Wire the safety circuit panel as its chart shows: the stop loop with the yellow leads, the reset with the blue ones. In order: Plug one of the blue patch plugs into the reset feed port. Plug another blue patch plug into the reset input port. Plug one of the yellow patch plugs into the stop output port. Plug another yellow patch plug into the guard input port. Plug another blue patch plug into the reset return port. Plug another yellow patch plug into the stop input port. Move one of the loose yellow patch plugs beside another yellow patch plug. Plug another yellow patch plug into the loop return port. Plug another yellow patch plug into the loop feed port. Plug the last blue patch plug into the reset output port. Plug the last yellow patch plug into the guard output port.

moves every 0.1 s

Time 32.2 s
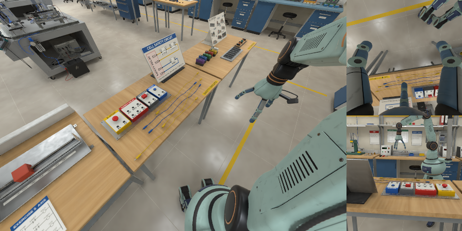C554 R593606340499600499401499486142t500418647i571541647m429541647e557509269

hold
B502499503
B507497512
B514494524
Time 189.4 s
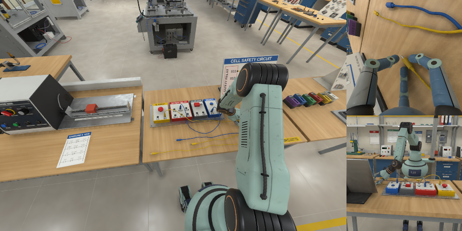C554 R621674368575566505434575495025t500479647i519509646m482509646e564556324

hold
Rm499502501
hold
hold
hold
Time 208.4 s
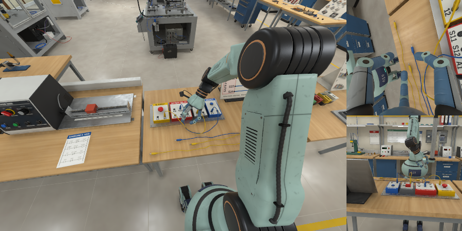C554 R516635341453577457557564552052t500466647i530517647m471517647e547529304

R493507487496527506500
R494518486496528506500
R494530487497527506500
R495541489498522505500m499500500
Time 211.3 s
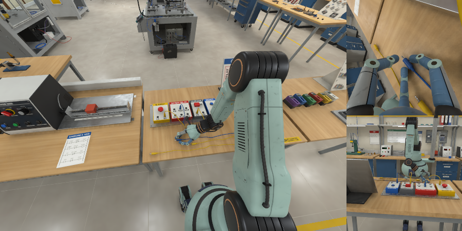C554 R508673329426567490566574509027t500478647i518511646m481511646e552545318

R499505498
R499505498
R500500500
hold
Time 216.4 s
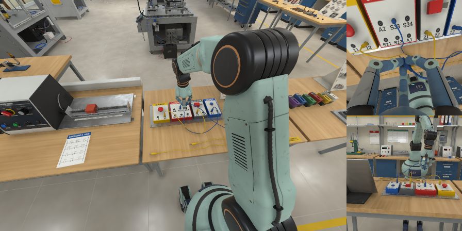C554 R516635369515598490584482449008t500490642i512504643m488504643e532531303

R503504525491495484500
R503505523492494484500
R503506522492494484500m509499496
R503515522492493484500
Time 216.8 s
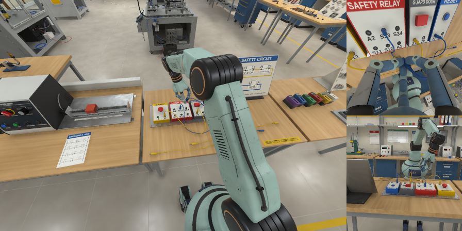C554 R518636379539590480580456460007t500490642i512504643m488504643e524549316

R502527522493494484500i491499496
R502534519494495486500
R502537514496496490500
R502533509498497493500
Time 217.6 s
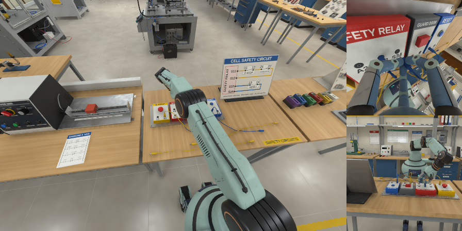C554 R520655389561576476570435472007t500490642i512504643m488504643e516585327

R500500500
hold
hold
R500501500
R501504501
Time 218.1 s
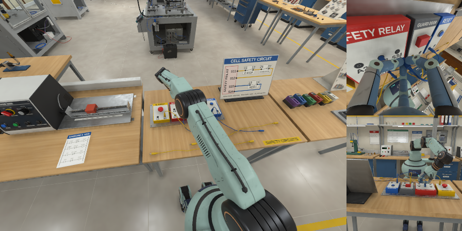C554 R520656389561576476570435472007t500490642i512504643m488504643e516586327

R501507503500500499500
R500507503
R499506501
R501504499
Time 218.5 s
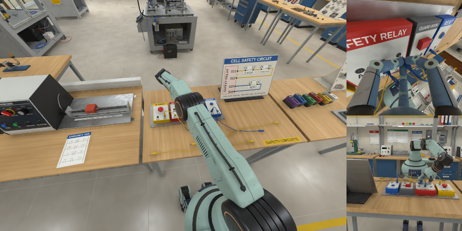C554 R520658390561575476570434472007t500490642i512504643m488504643e516590327

R502503498
R502502498t500502499i490497496m509497496
R501503497
R501503498
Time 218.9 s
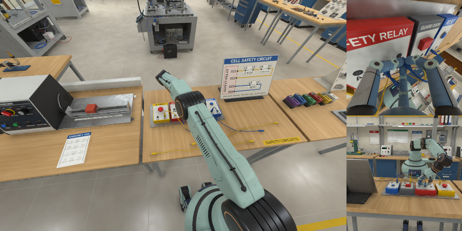C554 R521660389561575476570434472007t500491642i512504644m488503643e516588327

R500502500t500503500m510498496
R500502501
R500503500
Rt500503499i489497495m511497495
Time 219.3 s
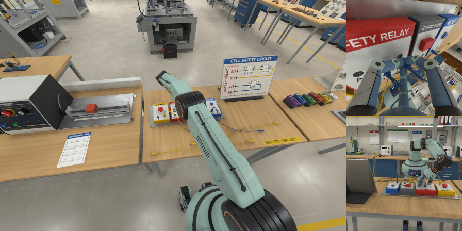C554 R521660389561575476570434472006t500492643i512504644m488504644e516589327

Ri489496495m511496495
hold
hold
R500501501t500505498i486494493m514494493
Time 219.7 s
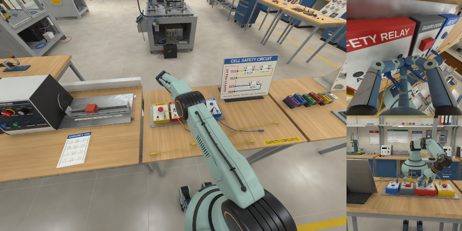C554 R521660389561575476570434472006t500492643i511504644m488504644e516589327

R499502501t500506497i485494492m515494492
R499504501i485494492
R499507501m516494492
R498508501t500504498i485494492
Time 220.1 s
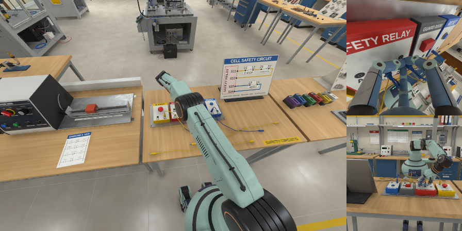C554 R520661389561575476570434472002t500495642i510503644m489503644e516591328

R498508500
R499506500
R500505500t500504498
Rm515493491
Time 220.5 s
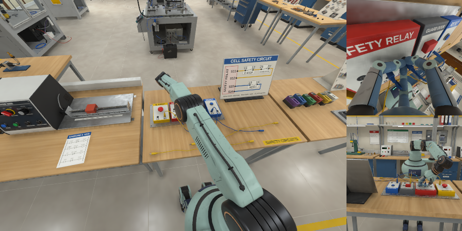C554 R520663389561575476570434472002t500496642i510503645m489504644e515593328

hold
Rm516493491
hold
R500500500
hold
Ri484494491
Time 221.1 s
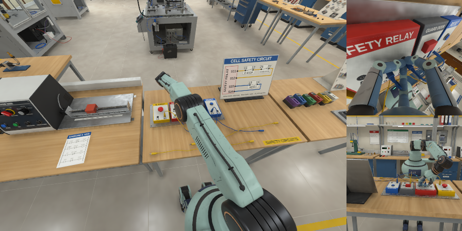C554 R520663389561575476570434472002t500496642i511503645m490503645e515592328

Rt500504498
hold
Ri485495492m515494492
Rt500499500i491498495m509498495
Rt500491503i500503500m500503500
Rt500487504i505506502m495506502
Rt500488504i506507502m494506502
Ri506507502m494506502
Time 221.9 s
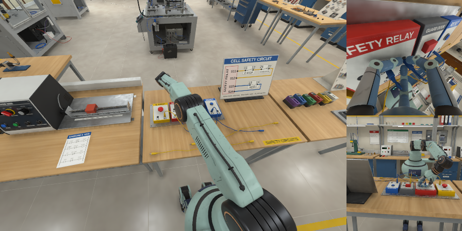C554 R520663389561575476570434472013t500487644i514507646m486508646e515592328

Rt500493502i503504501m496504501
R500501501t500492502i501501500m499501500
Rt500490503
R500501500t500490504m500499500
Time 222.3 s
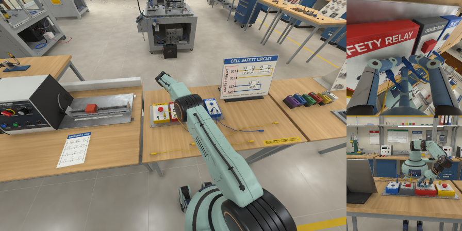C554 R520662389561575476570434472020t500485644i517510647m483511647e515593328

R500501500501500501500t500487504i502500500m499500500
R500500500503500506500t500486504
R501499500504500512500t500484504i502501500m498501500
R502498500506500515500t500484504
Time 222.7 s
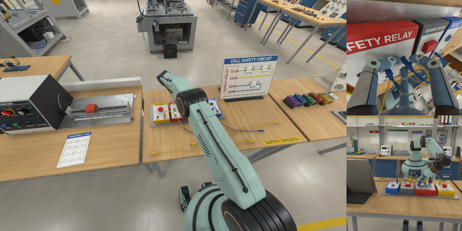C554 R520662389555581478575441470024t500482645i518510647m482511647e518582327

R504498499507500517500t500485504
R504497498507500518500
R505497498507500519500t500489504
R505497499507500519500
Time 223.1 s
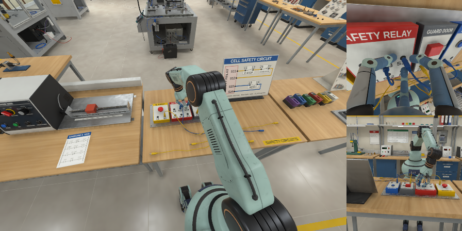C554 R521661389532594487587465465032t500472648i519511647m481511647e526562324

R505496499507500518500t500496502
R505496499507500517500t500504499
R505497498506500515500t500509498
R504497499505500512500t500509497
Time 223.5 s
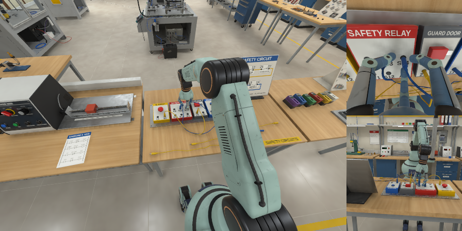C554 R523660388508600497592491463032t500472649i519511647m481511647e534550319

R503498499503500509500t500506498
R502499500502500505500
hold
R500500500
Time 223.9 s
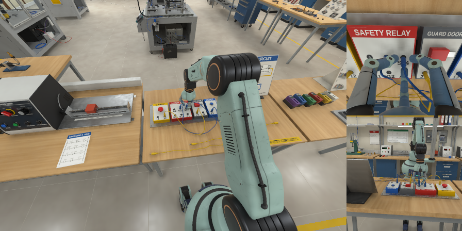C554 R523659388500600500593500463028t500478647i519511647m481511647e537547318

hold
hold
R498500500
Rt500505500i496497500m504497500
R498501500
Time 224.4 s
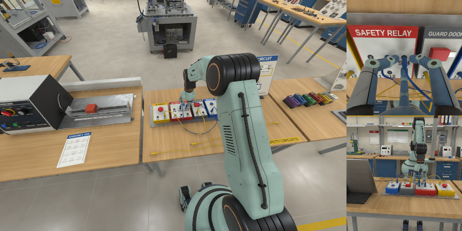C554 R523659388500600500593500463024t500480647i517510647m482510647e537547318

Rt500505500i496497500m504497500
R500500500t500505500i495497500m505497500
Rt500505500i495498500m505498500
Rt500505500i495498500m505498500
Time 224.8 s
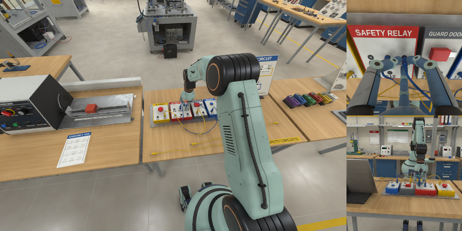C554 R522659388500600500593500463012t500486647i512507647m487507647e537547318

Rt500505500i495497500m505497500
Rt500505500i499500499m501500499
Rt500502499i496498498m504498498
Rt500511494i484491490m517491490
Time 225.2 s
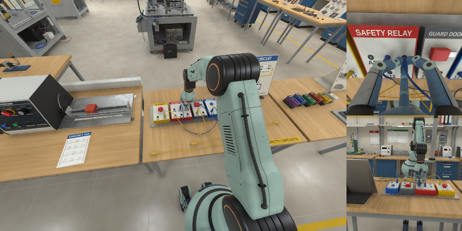C554 R522659388500600500593500463010t500489647i512507647m488507647e537547318

Rt500519487i473484480m527484480
Rt500524484i469482474m532482474
hold
Rt500522485
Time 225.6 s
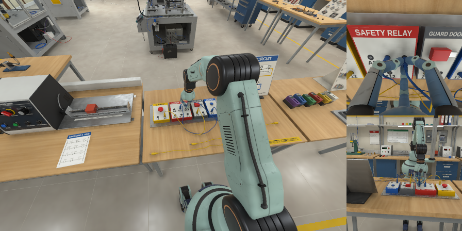C554 R522660388500600500593500463006t500491646i510505646m489506647e537547318

R500500500
R500502500
R500505500
R500507500
R500509500
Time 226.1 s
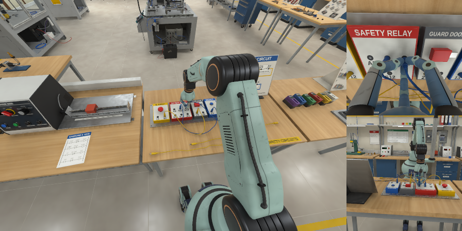C554 R522660388500600501593500463006t500491645i510505646m489506646e537547319

R500510500t500521486i470484476m531484475
R500512500
R500513500
R500511500
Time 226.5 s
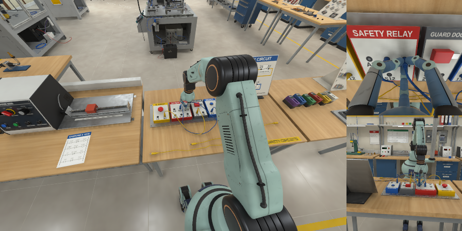C554 R522662389500600501593500463006t500491645i510505646m489506646e536548319

R500512500
hold
Rt500522486i470483476m530483476
hold
R501510500t500515492i479488486m521488486
R501507500t500504498i495497497m506497497
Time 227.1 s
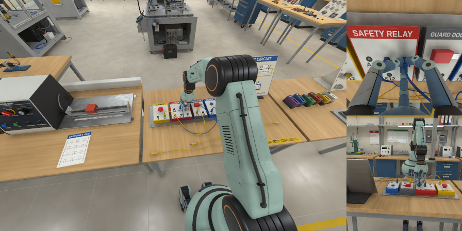C554 R522662389500600501593500463006t500490645i510505646m489505646e536548319

R501505500t500499500i501501500m499501500
R500502500t500497500i503502500m498502500
R500498500t500500499i500501500m500501500
R500492500t500498500i501501500m499501500
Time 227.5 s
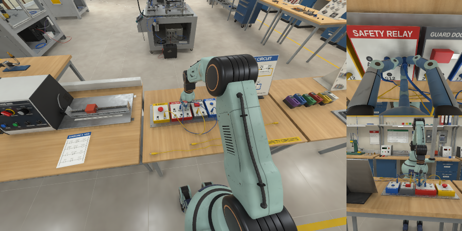C554 R522661388500600500593500463012t500488645i512507646m487507646e537548319

R501485500t500492500i506504500m494504500
R501479500t500489501i507504500m492505500
R502473499500499500500t500492501m494504500
R506466498500496501500m498502501
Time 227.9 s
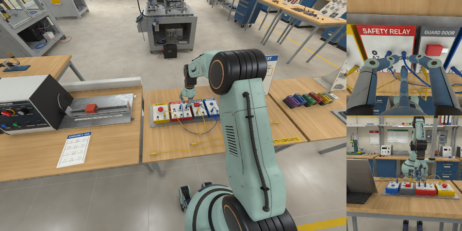C554 R523651388500600501593500464028t500478646i518510646m480511646e537543316

R514460497500491502500
R526462495500484503500t500499500
R536469493500477505500t500499500i501501500m499500499
R541482492500473506500t500499500m499500499
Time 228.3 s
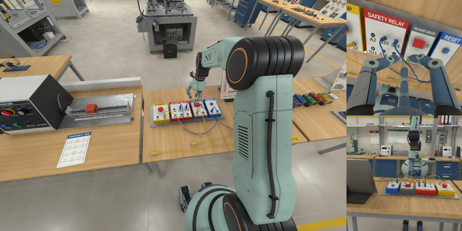C554 R535636386493600501599507490030t500477646i519511646m480512647e544534309

R543492493500472506500t500498500i502501500
R544498493499471506500m499501500
R544500492498471506500t500498500i502501500m498501500
R545501492498471506500
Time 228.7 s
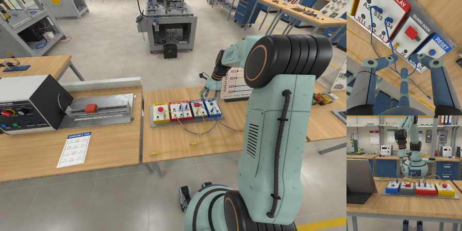C554 R554635382484599495593517532034t500475646i521512646m479512646e554533308

R545501492497471506500t500498500i502501500
R544501493496471505500t500499500
R543501493496471504500t500498500m498501500
R543501493495471504500t500499500
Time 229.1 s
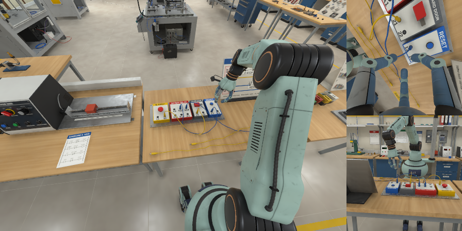C554 R573635379481597482569526567037t500473646i523513646m477513646e564538312

R544500492494471504500t500498500i501501500
R543501493494471503500t500499500
R543501493494471503500t500498500i502501500m499501500
R542501493494471502500t500499500
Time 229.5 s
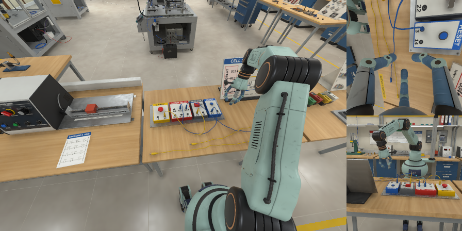C554 R592635375487593467534536587040t500472646i524514646m476514646e572548317

R543501492493471501500t500498500i502501500m498501500
R542501492493471500500t500499500
R542501492493471500500t500498500i502501500m498501500
R542500493493471499500t500499500
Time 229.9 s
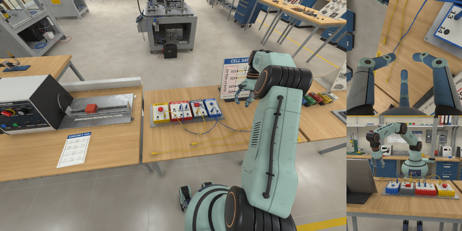C554 R611635372502590456494544589044t500470646i526515646m474515646e578557321

R542500493493471498500t500498500i502501500m498501500
R542500492493470497500t500499500
R542500492494470496500t500498500i501501500
R541500492494471496500t500499500
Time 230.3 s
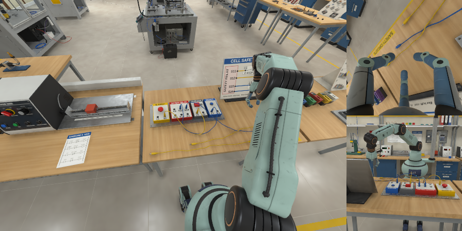C554 R630635368525585453459553574048t500468646i527516646m473516646e581559321

R541500492494471495500t500498500i501501500m499501500
R541500492495470495500t500499500
R541500492496470494500t500499500i502501500m498501500
R541500492497471494500t500499500
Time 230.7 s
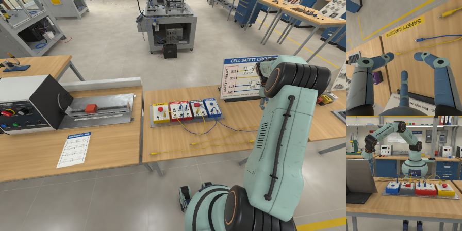C554 R649635365549579463436561547051t500467646i529517646m471517646e582553317

R541501491497471494500t500498500m498501500
R541504491498471493500
R541511491499471493500i501501500
R539523491499471493500
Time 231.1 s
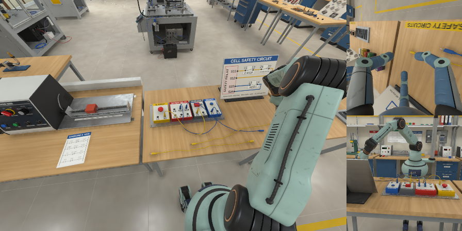C554 R668638361567572485429569515054t500465647i530517646m470517646e585545310

R534534492500475494500
R526543494500480496500
R519548496501485497500
R513546497501489498500
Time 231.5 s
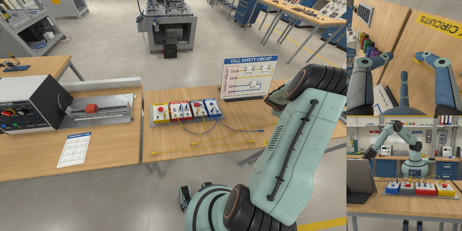C554 R680656359573568503432573495054t500465647i530518646m470517646e593550310

R508540497501491499500
R505529499501494499500
R504520499501496499500
R502510499501498500500
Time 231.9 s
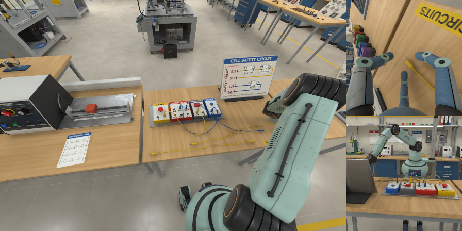C554 R682667358574567510434574491054t500465647i530518646m470517646e598558311

hold
hold
Rt500502500i498499500m502499500
R500501502t500512500i490494500m510494500
R500503503500501500500m510494500
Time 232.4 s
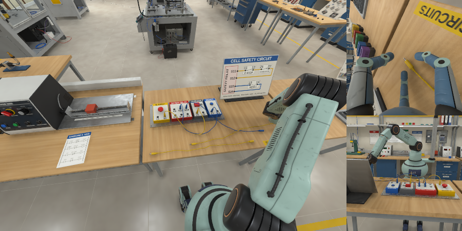C554 R682667359574567510434574491049t500468647i528517647m472516647e599558312

R500504504t500510500i491494500m509495500
R500504504500501500500t500503499i495497499m505497499
R500504504t500501500i499499500m501499500
R500503504t500503499i497498499m503498499
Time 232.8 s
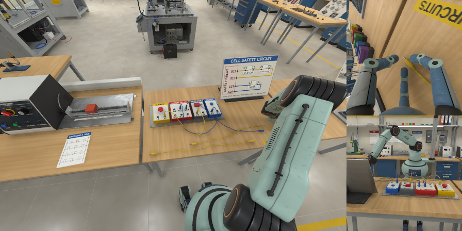C554 R682669360574567509433574492029t500477646i520511646m480511646e599561313

R501504503t500500501i500500501m500500501
R501505502t500502499i496498499m504498499
R501505502t500500501i500500501m500500501
R501505502
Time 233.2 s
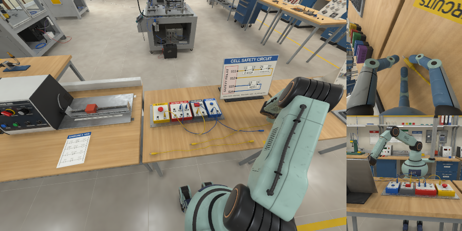C554 R682671362574567509433574492025t500479646i518510646m483510646e599563314

R501505502
R501505502
R501505501
R501506501
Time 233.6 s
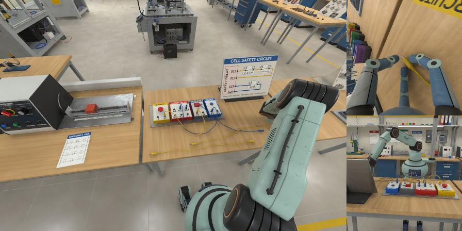C554 R683673362574567509433574492027t500479647i519511647m481511647e600565314

R501505502
R500500500i500501500m500501500
Rm499502500
Ri500502500
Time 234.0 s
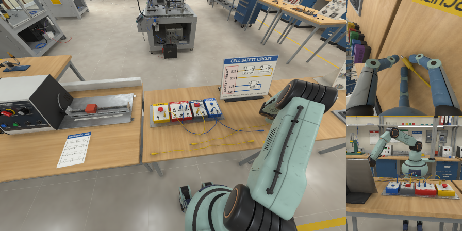C554 R683674362574567509433574492026t500479647i518510647m482510646e600566314

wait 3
R500502500t500501499
R500505500t500504499i497499500m503498500
R500507500t500504499i496498499m504498499
R500508500t500507498i492497497m508497497
